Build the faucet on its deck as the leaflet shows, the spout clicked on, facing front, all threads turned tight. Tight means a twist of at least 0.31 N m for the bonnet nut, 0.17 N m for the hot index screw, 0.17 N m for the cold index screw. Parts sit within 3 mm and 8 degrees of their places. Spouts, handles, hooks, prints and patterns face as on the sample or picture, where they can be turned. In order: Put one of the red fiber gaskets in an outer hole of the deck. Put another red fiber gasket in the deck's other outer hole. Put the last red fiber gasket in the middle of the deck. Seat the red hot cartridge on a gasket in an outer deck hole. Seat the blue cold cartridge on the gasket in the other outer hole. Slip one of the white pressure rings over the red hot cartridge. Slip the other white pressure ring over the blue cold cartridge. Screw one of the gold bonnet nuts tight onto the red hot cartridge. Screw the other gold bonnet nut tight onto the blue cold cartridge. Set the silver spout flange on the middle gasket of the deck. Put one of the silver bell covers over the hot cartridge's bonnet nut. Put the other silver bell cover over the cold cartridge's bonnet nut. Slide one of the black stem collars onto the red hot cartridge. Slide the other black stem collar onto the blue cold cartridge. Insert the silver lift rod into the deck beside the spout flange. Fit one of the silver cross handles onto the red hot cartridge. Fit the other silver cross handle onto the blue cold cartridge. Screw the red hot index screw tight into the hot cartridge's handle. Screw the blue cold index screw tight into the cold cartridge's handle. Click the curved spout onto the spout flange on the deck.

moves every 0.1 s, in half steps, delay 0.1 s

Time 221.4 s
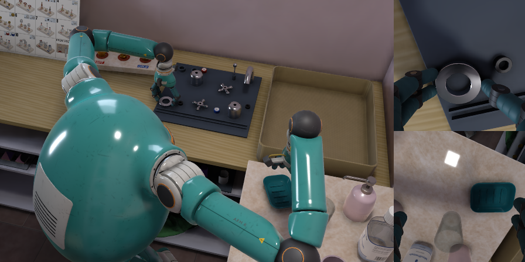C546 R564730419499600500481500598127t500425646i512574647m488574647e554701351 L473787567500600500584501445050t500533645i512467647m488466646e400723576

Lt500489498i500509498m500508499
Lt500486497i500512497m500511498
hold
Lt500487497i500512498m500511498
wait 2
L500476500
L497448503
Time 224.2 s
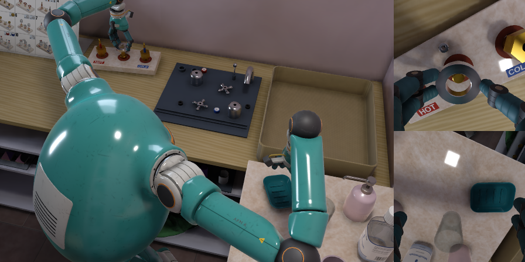C546 R564730419499600500481500598127t500425646i512574647m488574647e554701351 L423769633500600500578500438048t500533645i512468646m488467646e383703571

L500516500
L502530501
L502536501
L500530500
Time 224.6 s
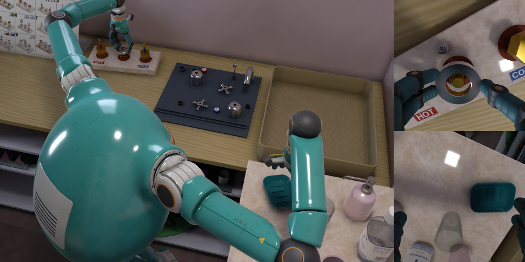C546 R564730419499600500481500598127t500425646i512574647m488574647e554701351 L423774634500600500578500438048t500533645i512468646m488467646e383705571

L500516500
L501504498
hold
L500500500
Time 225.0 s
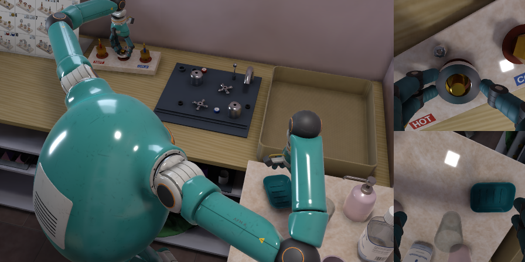C546 R564730419499600500481500598127t500425646i512574647m488574647e554701351 L423776634500600500578500438048t500533645i512468646m488467646e383706571

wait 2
L500500500
L500504500
L500508500
L498510499
L498508499
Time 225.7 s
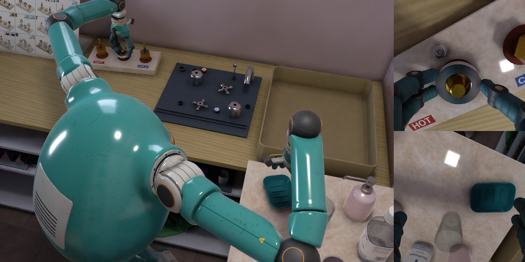C546 R564730419499600500481500598127t500425646i512574647m488574647e554701351 L423777634500600500578500438048t500533645i512468646m488467646e383707572

L500508500
L500508500
L500508500
L500510500e504494502
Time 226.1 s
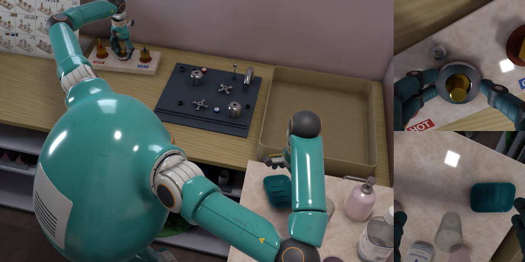C546 R564730419499600500481500598127t500425646i512574647m488574647e554701351 L423779634500600500578500438048t500533645i512468646m488467646e384708572

L500510500e502500501
L500500500
hold
L500500500
